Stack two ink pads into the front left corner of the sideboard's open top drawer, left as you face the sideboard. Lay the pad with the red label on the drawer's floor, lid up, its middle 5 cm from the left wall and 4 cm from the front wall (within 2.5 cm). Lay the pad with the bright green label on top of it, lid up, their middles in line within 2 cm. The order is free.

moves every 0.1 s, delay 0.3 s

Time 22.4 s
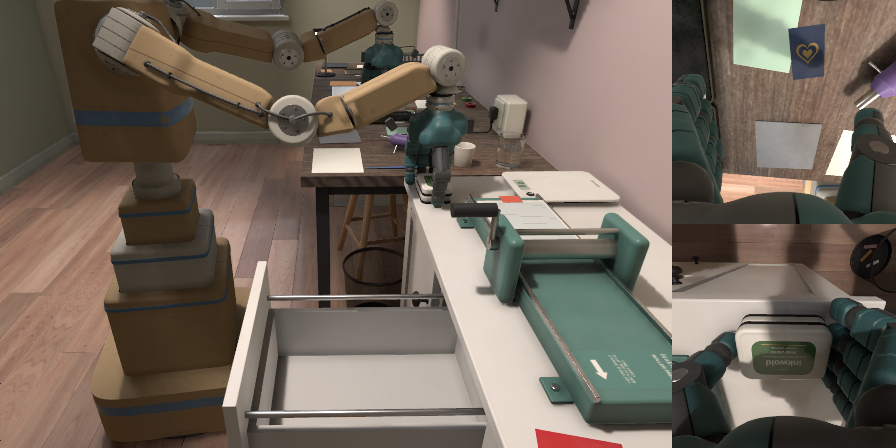C528 R557608496500600500499500600094t500439680i543559684m514559684r486559684l457559684e477566482 L540595646499600500515500401156t500597680i543407683m514407683r486407683l457407683e461552637

R498497499t500516499i500491499m500491499r500491499l500491499
R498495499500499498500t500510500i500494500m500494500r500494500l500494500
R497491497500497496500t500509500i500495500m500495500r500495500l500495500
R495489493499495494500t500509500
R494488487499492493500t500510500m500494500r500494500
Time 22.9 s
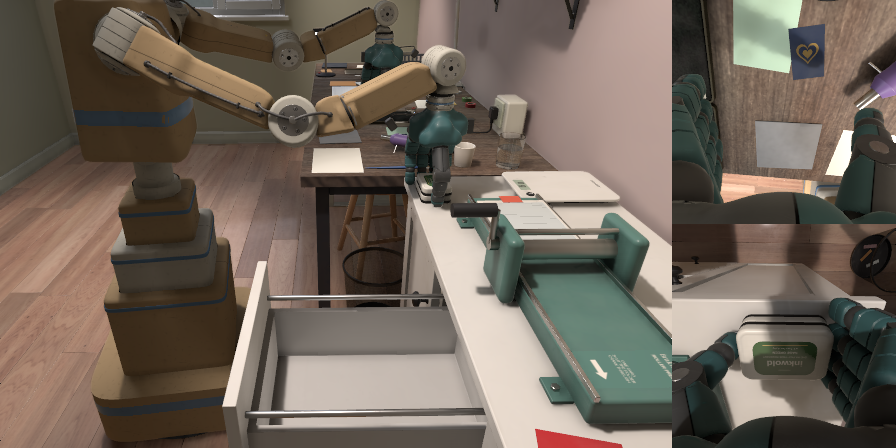C528 R557608496502600500498500600091t500440680i543557683m514557683r486557683l457557683e477566482 L540595646499600500515500401156t500597680i543407683m514407683r486407683l457407683e461552637

R492489480499489494500t500511500
R491491473498486495500i500494500
R490495469497483496500
R489497466497482497500
R488498467497482498500
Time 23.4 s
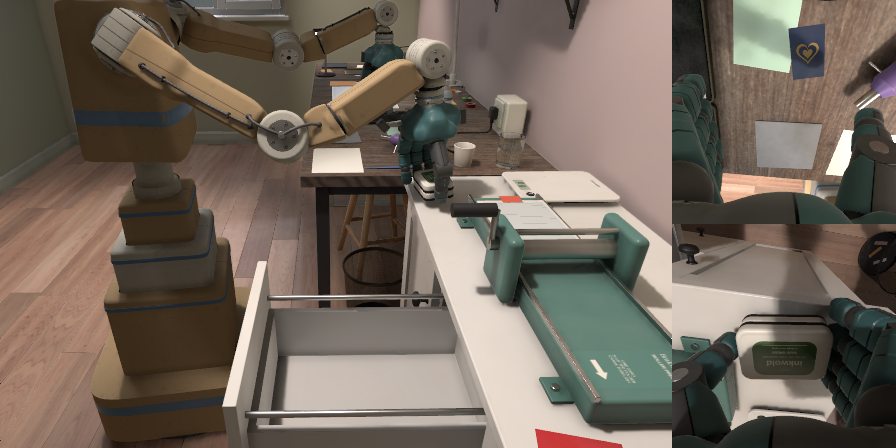C528 R554603487513599499481504598092t500440680i543557683m514557683r486557683l457557683e472573472 L540595646499600500515500401156t500597680i543407683m514407683r486407683l457407683e461552637

R486498469497482499500
R484498471497482501500
R484499474497482502500
R483499475497481502500
R482500476497482503500
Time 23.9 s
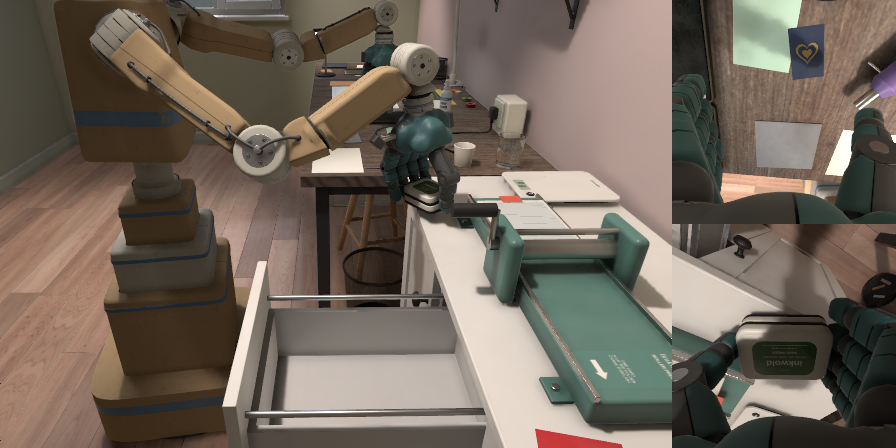C528 R547603470517599499448510585092t500440680i543557683m514557683r486557683l457557683e464575455 L540595645499600500515500401156t500597680i543407683m514407683r486407683l457407683e461552637

R481499476497482503500
R481499477498482503500
R482499477498482503500
R482500476497482503500
R482500477497482503500
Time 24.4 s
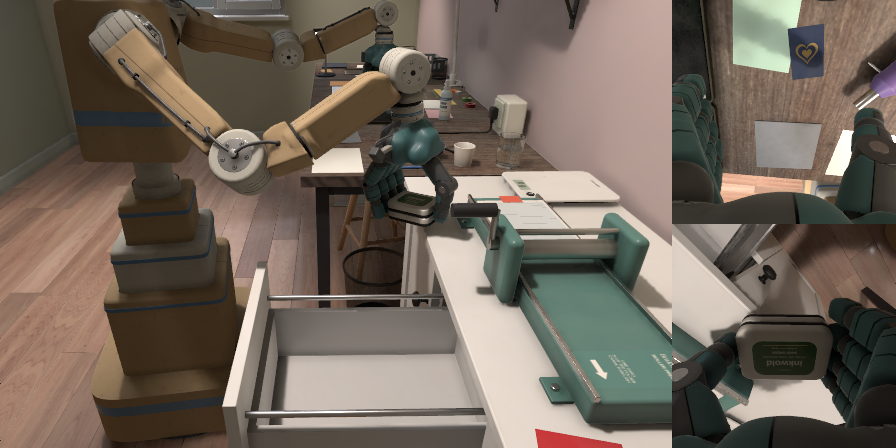C528 R538603457512599499421510561092t500440680i543557683m514557683r486557683l457557683e456573442 L540595645499600500515500401156t500597680i543407683m514407683r486407683l457407683e461552637

R482500477498482503500
R482500478498481503500
R483500479499482502500
R484500480499482501500
R484500480499482501500
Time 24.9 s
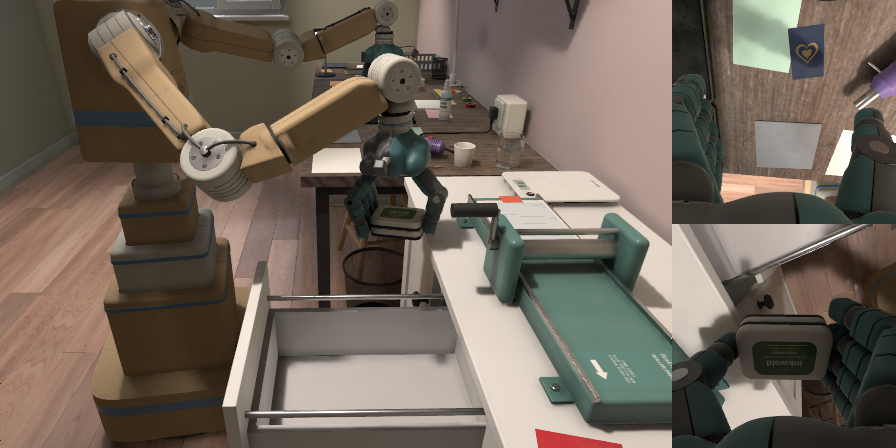C528 R529605444507600498405507529092t500440680i543557683m514557683r486557683l457557683e448570431 L540595645499600500515500401156t500597680i543407683m514407683r486407683l457407683e461552637

R483501480500482502500
R483501479500482502500
R484501479500481501500
R483500480500481501500
R483500480499482501500
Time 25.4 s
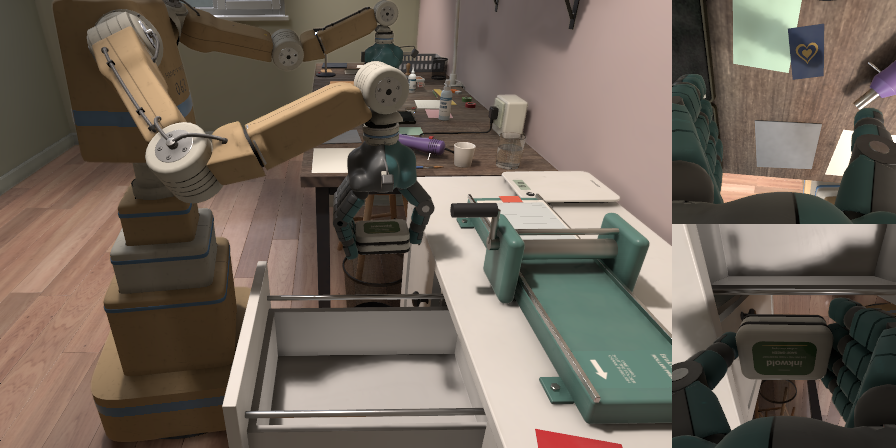C528 R520606433504600500400504494092t500440680i543557683m514557683r486557683l457557683e438564421 L540595645499600500515500401156t500597680i543407683m514407683r486407683l457407683e461552637

R483500480499482501500
R483501480500481501500
R483501480500481501500
R484501480499482501500
R484502480499482501500
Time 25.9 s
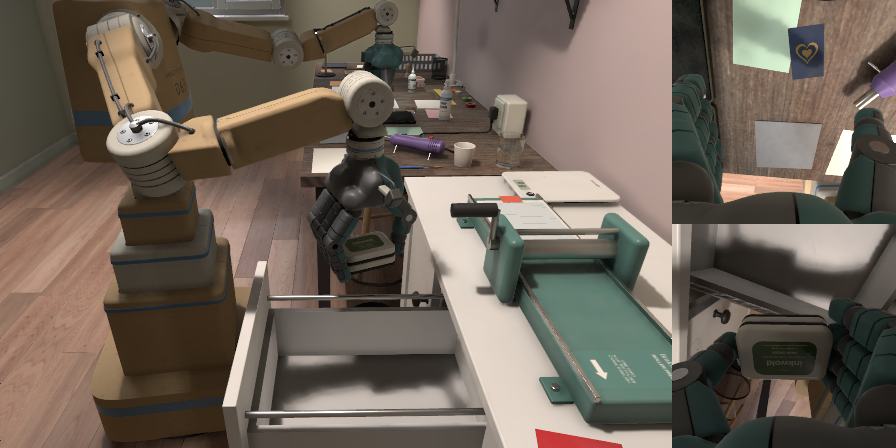C528 R512608422502600501409502459092t500440680i543557683m514557683r486557683l457557683e429557413 L540595645499600500515500401156t500597680i543407683m514407683r486407683l457407683e461552637

R486503482500481501500
R487505482500481501500
R488507483499481500500
R490508485499482500500
R490508486500482500500
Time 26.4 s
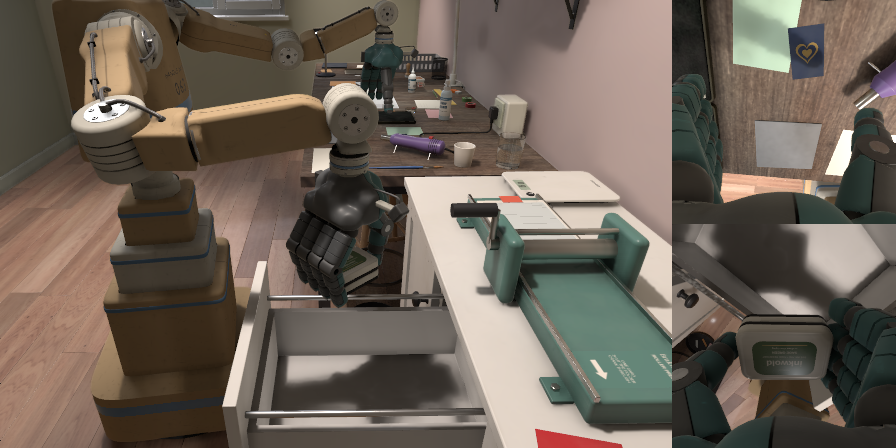C528 R504611411499600501429500429092t500440680i543557683m514557683r486557683l457557683e421550409 L540595645499600500515500401156t500597680i543407683m514407683r486407683l457407683e461552637

R490509485500481500500
R490508484500481499500
R490508484500481499500
R491508485499482500500
R491508486499482500500
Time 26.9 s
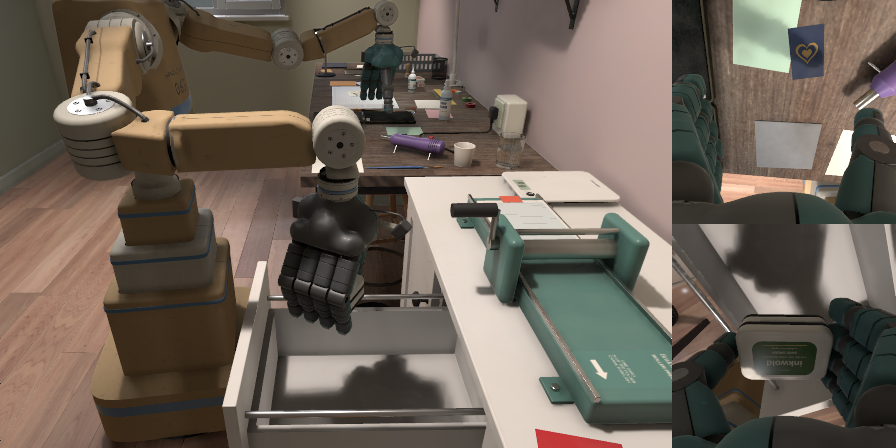C528 R500617403499600501459501409092t500440680i543557683m514557683r486557683l457557683e417548407 L540595645499600500515500401156t500597680i543407683m514407683r486407683l457407683e461552637

R491507488500484500500
R492505489500487500500
R495503493499491499500
R496501496499495499500
hold
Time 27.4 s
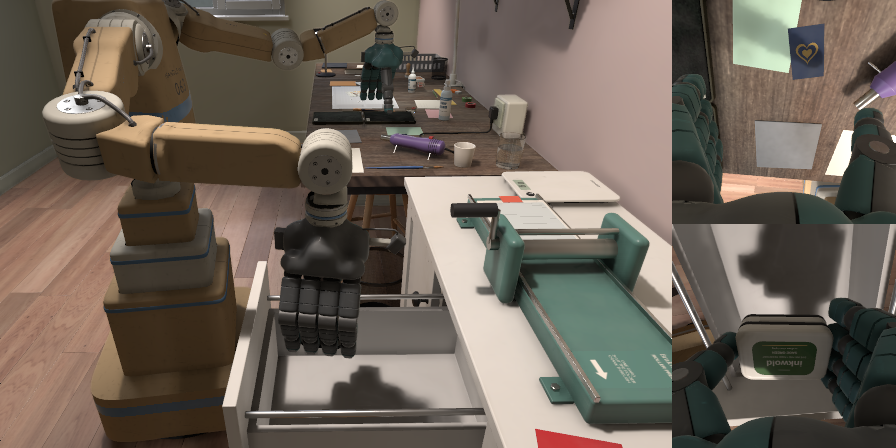C528 R496622395499600501490501401092t500440680i543557683m514557683r486557683l457557683e414548406 L540595645499600500515500401156t500597680i543407683m514407683r486407683l457407683e461552637

hold
hold
R497501502500498500500
R496507502500496500500
R494517503500493500500
R492525504500490500500
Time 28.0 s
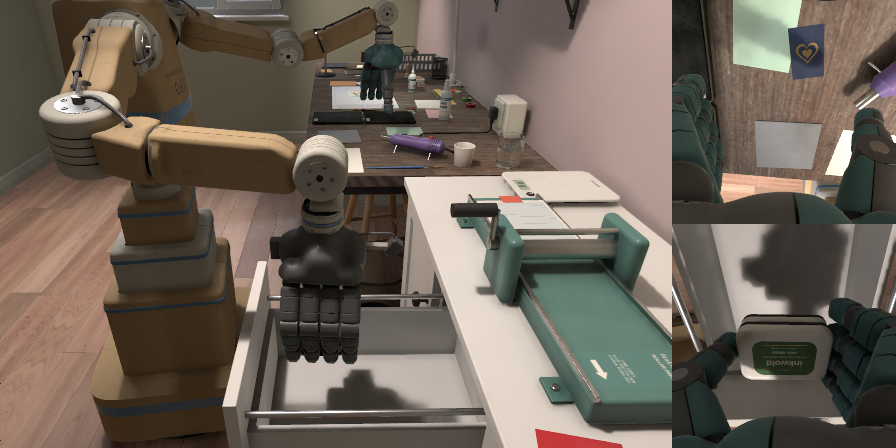C528 R496623394500600500495500400092t500440680i543557683m514557683r486557683l457557683e413549406 L540595645499600500515500401156t500597680i543407683m514407683r486407683l457407683e461552637

R490532505500488500500
R489535505500488499500
R490536505499491499500
R492534505499495500500
R494530505500498500500
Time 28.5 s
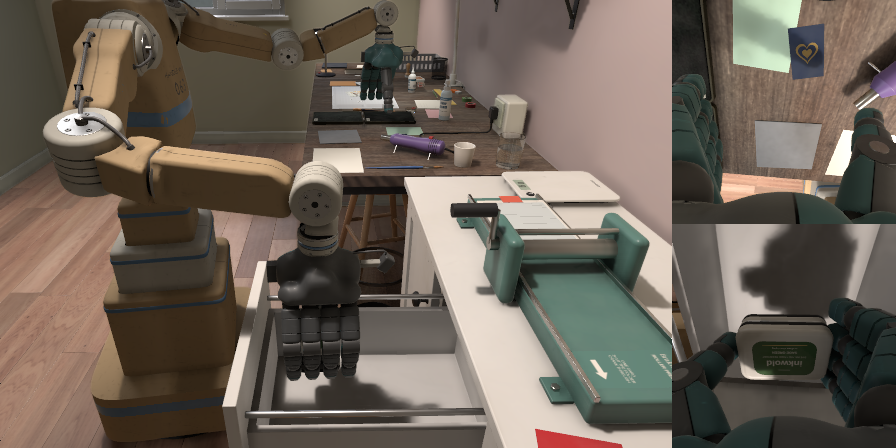C528 R492637395499600501512501401092t500440680i543557683m514557683r486557683l457557683e411559408 L540595645499600500515500401156t500597680i543407683m514407683r486407683l457407683e461552637

R495526504
R496520503
R498515502
R499508500
R499504501
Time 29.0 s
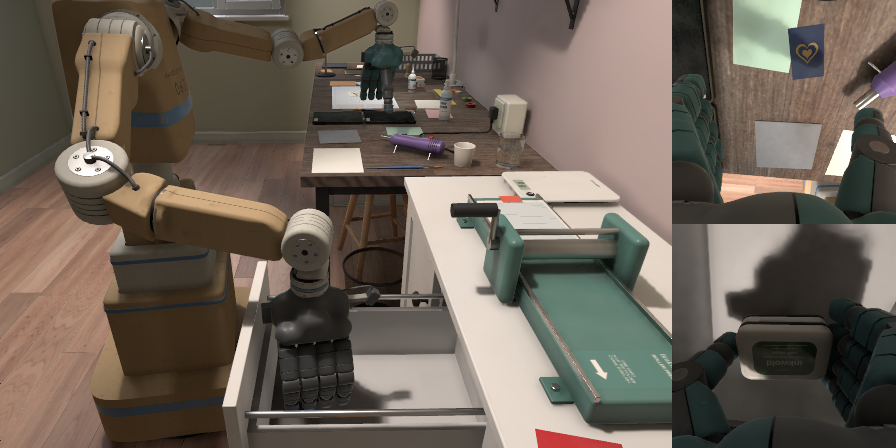C528 R489655397499600501520501402092t500440680i543557683m514557683r486557683l457557683e410571413 L540595645499600500515500401156t500597680i543407683m514407683r486407683l457407683e461552637

hold
R498498500
hold
hold
R499498501
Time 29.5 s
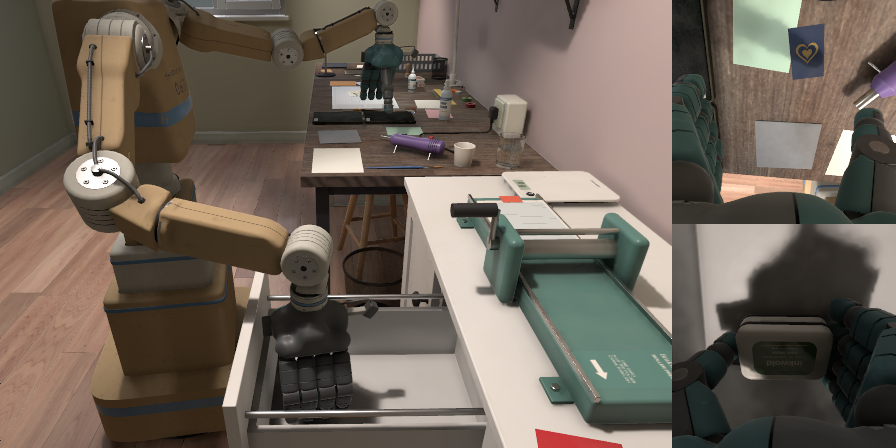C528 R489660398499600500519501402092t500440680i543557683m514557683r486557683l457557683e410574415 L540595645499600500515500401156t500597680i543407683m514407683r486407683l457407683e461552637

R498499502
R496500503
R495501503
R495501503
R497502503
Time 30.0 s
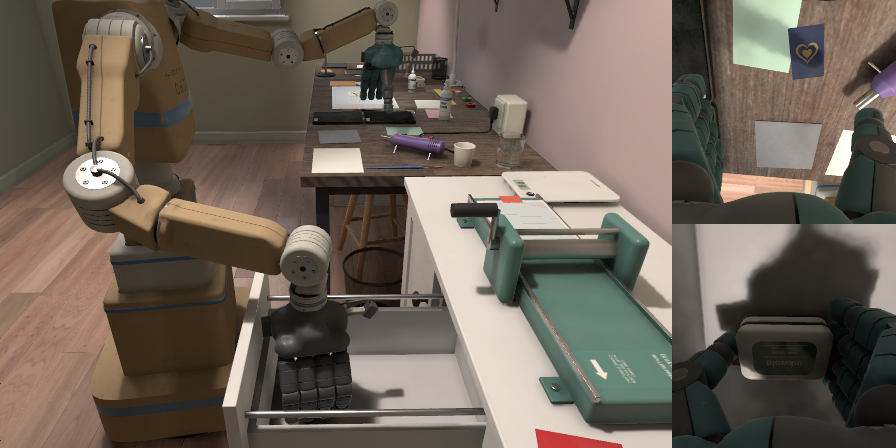C528 R489660398499600500519500402092t500440680i543557683m514557683r486557683l457557683e409574415 L540595645499600500515500401156t500597680i543407683m514407683r486407683l457407683e461552637

R499503502
R499503501
R499502500
R499503500
R499503501
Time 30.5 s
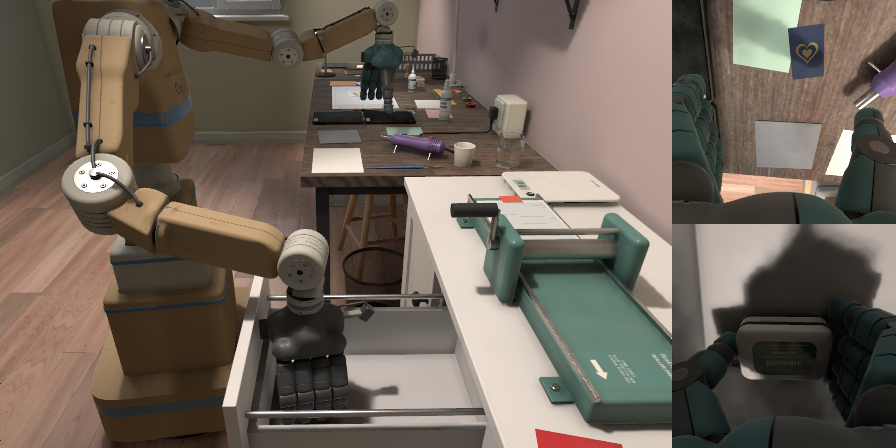C528 R488663399499600500519501402092t500440680i543557683m514557683r486557683l457557683e409576415 L540595645499600500515500401156t500597680i543407683m514407683r486407683l457407683e461552637

R499498501
hold
hold
hold
hold
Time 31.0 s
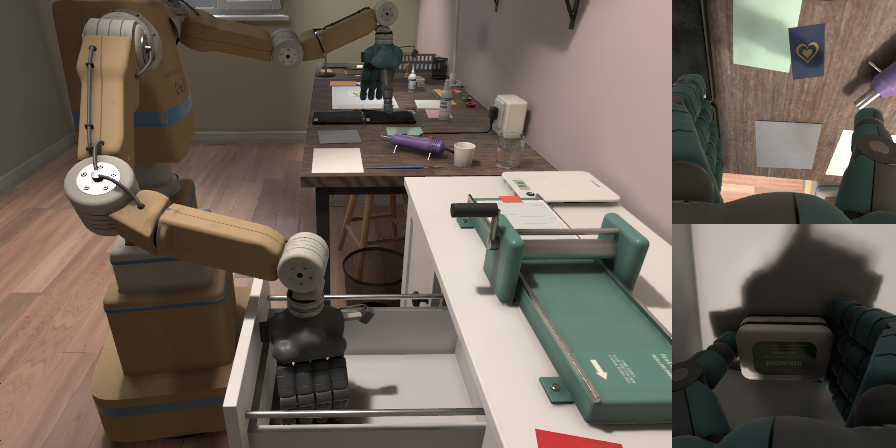C528 R488664399499600500519500402092t500440680i543557683m514557683r486557683l457557683e409576416 L540595645499600500515500401156t500597680i543407683m514407683r486407683l457407683e461552637

hold
Rt500510500i500495500m500495500
Rt500505500i500498500m500498500r500498500l500498500
Rt500499500i500501500m500501500r500501500l500501500
Rt500499500
Rt500498500i500502500m500502500r500502500l500502500
Rt500498500i500502500m500502500r500502500l500502500
Rt500496500i500504500m500504500r500504500l500504500
Rt500494500i500506500m500506500r500506500l500505500
Rt500495500i500507500m500504500r500504500
Rt500497500
Ri500504500
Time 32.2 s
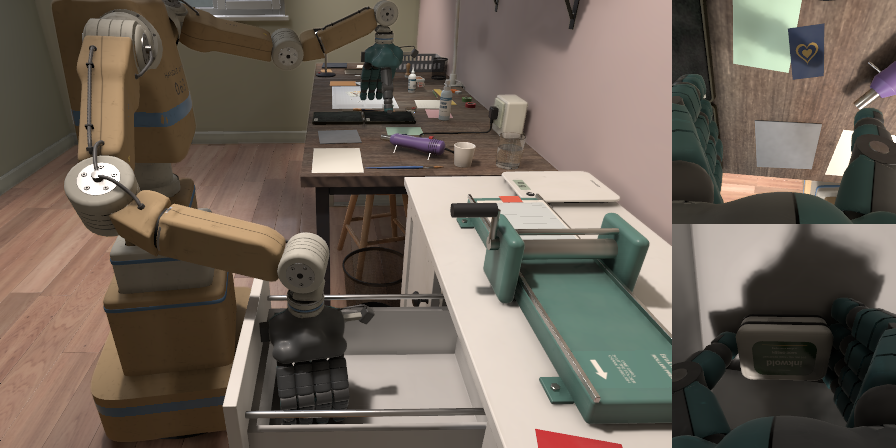C528 R488664399499600500519500402101t500435680i543562683m514562683r486562683l457562683e409576416 L540595645499600500515500401156t500597680i543407683m514407683r486407683l457407683e461552637

R498497500501499500500
R499496500502499500500
R499494500505500500500i500501500
R499491500508500501500i500500501
R499490499510500502500i500499500
R499490499511500502500
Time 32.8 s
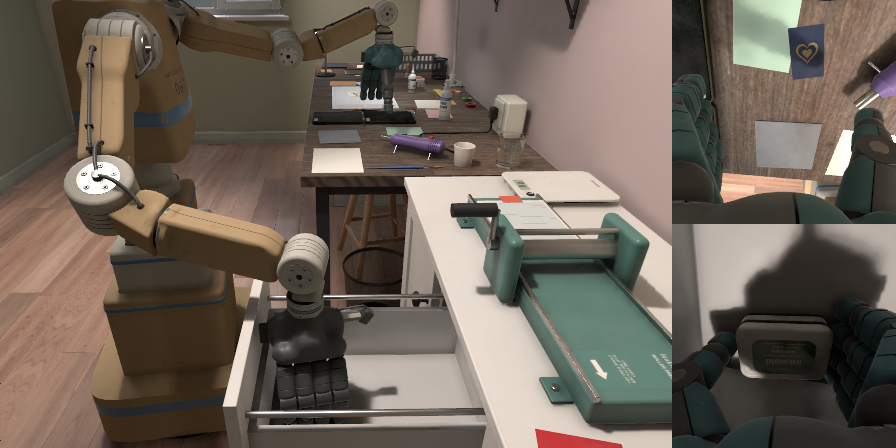C528 R488663399499600503520503402106t500433680i543565683m514565683r486565683l457565683e410575415 L540595645499600500515500401156t500597680i543407683m514407683r486407683l457407683e461552637

R498491500512500502500
R497491502512500503500t500502500i500499500m500499500r500499500l500499500
R496493504510500503500t500507500i500493500m500493500r500493500l500493500
R495495507508500502500t500512500i500488500m500488500r500488500l500488500
R494497508506500501500t500513500i500488500m500488500r500488500l500488500
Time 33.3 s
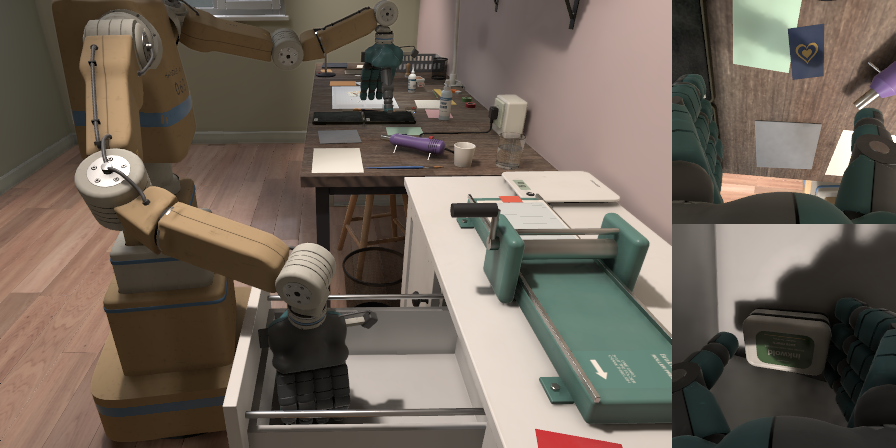C528 R487659399496597524520524405105t500433680i543564683m514564683r486564683l457564683e417573416 L540595645499600500515500401156t500597680i543407683m514407683r486407683l457407683e461552637

R494497509t500502500i500499500m500499500r500499500l500499500
R494498509501500500500t500510500i500496500m500496500r500496500l500496500
R494497509t500521498i500491500m500491500r500491500l500491500
R495498508t500532495i500486499m500486499r500486499l500486499
R496498507t500530493i500485498m500485498r500485498l500485498
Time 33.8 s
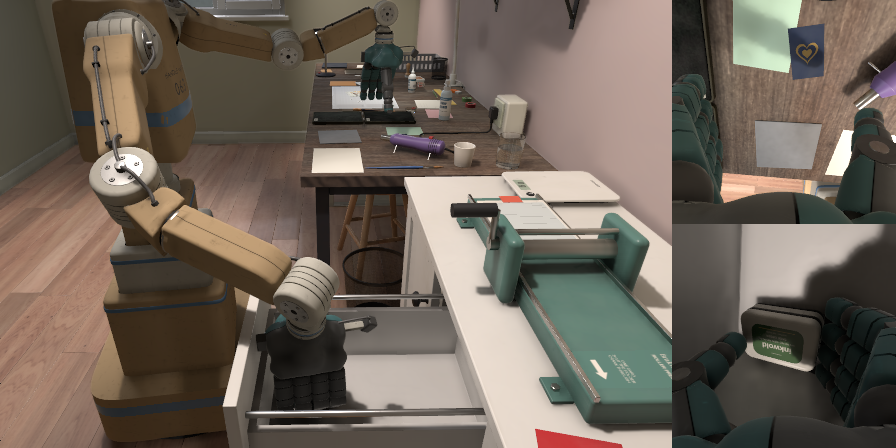C528 R485658403493594535519535408086t500443680i543555684m514555684r486555684l457555684e418573416 L540595645499600500515500401156t500597680i543407683m514407683r486407683l457407683e461552637

R497498505t500491501i500502500m500502500r500502500l500502500
R497497504
Rm500509501r500509501
Rr500504500
Rm500502500r500501500
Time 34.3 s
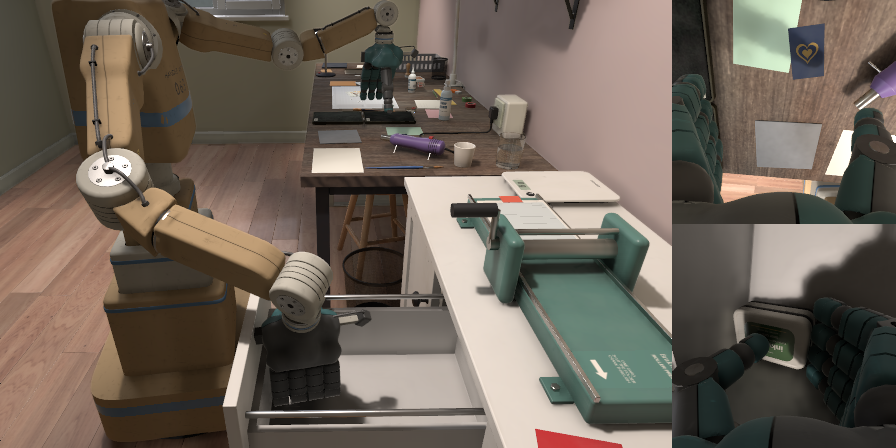C528 R484658406493594535519535408053t500464678i543544683m514544683r486544683l457544683e414573415 L540595645499600500515500401156t500597680i543407683m514407683r486407683l457407683e461552637

hold
Rm500500501
R499496500m500500501
R500494499m500499500
R502488496m500499500
R504482494499500500500t500498500i500501500m500501500r500501500l500501500
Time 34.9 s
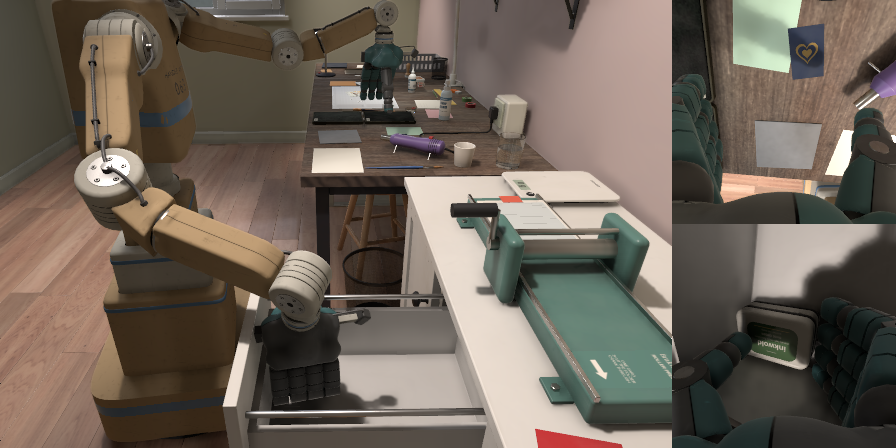C528 R484658406493593535519536409074t500449680i543549684m514549684r486549684l457549684e414573415 L540595645499600500515500401156t500597680i543407683m514407683r486407683l457407683e461552637

R507473493496500499500t500493500i500506500m500506500r500506500l500506500
R510467493494500499500t500487500i500512500m500512500r500512500l500512500
R513460491492500498500t500483500i500516500m500516500r500516500l500516500
R516455491489500497500
R517453492488500497500
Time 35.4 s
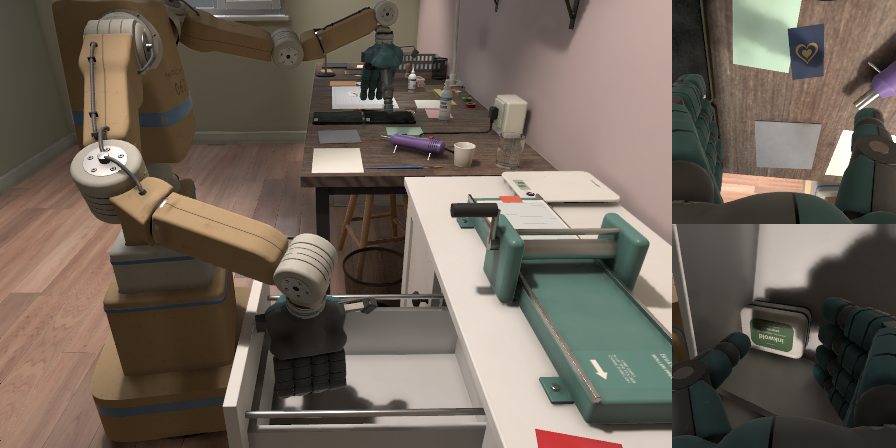C528 R487648402494595530519531407084t500444680i543554684m514554684r486554684l457554684e415567412 L540595645499600500515500401156t500597680i543407683m514407683r486407683l457407683e461552637

R517454492488500497500
R516457492489500497500
R513462494490500498500
R509471495492500498500
R506480497495500499500
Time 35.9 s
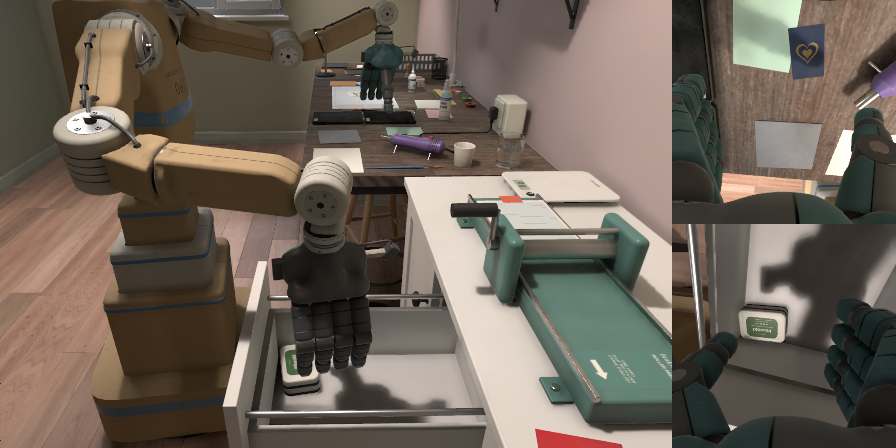C528 R497624397499600509520509402108t500431680i543566684m514566684r486566684l457566684e416552407 L540595645499600500515500401156t500597680i543407683m514407683r486407683l457407683e461552637

R502489499498500499500
hold
hold
R498498501500500500500
hold
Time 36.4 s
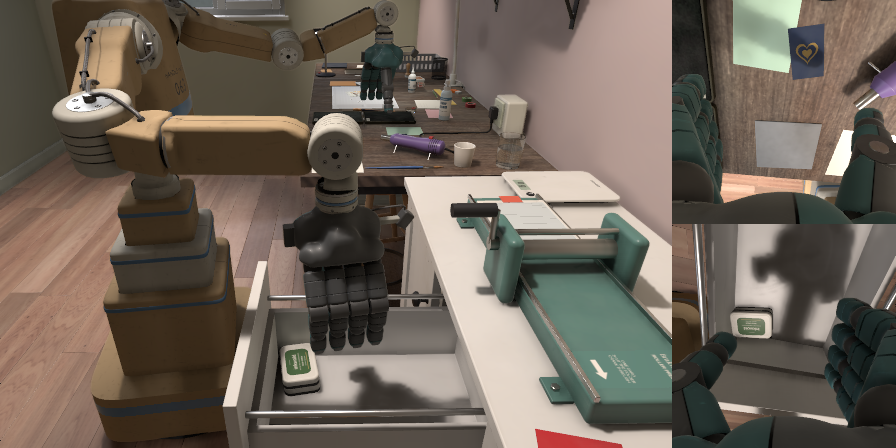C528 R501616395500600500520500402109t500431680i543566684m514566684r486566684l457566684e417548407 L540595645499600500515500401156t500597680i543407683m514407683r486407683l457407683e461552637

hold
hold
hold
hold
hold
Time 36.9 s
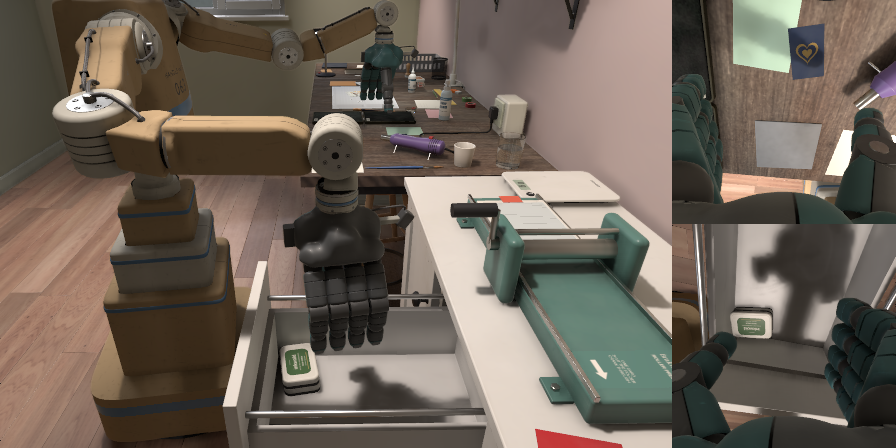C528 R501616395500600500520500402109t500431680i543566684m514566684r486566684l457566684e418548407 L540595645499600500515500401156t500597680i543407683m514407683r486407683l457407683e461552637

hold
hold
hold
hold
hold
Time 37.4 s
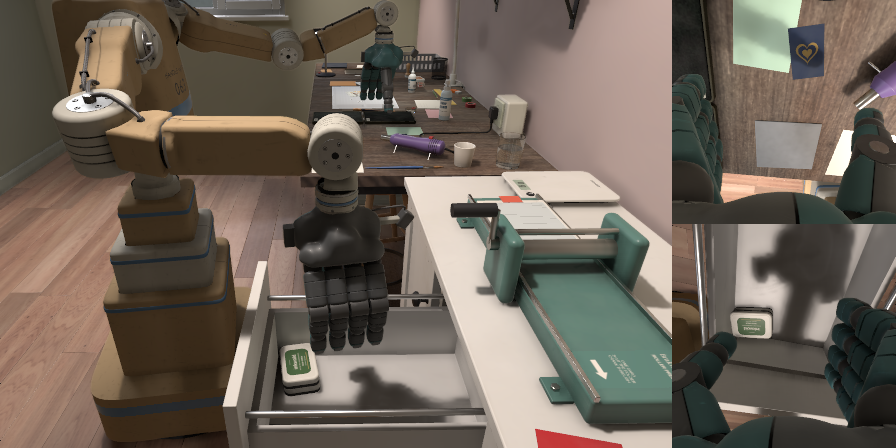C528 R501616395500600500520500402109t500431680i543566684m514566684r486566684l457566684e418548407 L540595645499600500515500401156t500597680i543407683m514407683r486407683l457407683e461552637

done
